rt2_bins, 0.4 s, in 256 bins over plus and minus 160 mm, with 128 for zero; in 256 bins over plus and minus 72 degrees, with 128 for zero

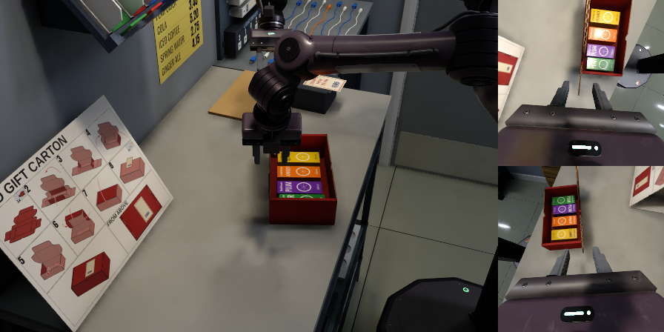R 591 -257 205, 5 64 -76, 100 -9 0, 44. L 627 111 216, -3 -34 -94, -100 9 0, 44. Base. Camera 727 1039 891, -5 -80 -60, -100 6 -1

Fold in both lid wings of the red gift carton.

0 130 154 95 128 127 127 153 127 116 97 128 127 127 152 128 128 128
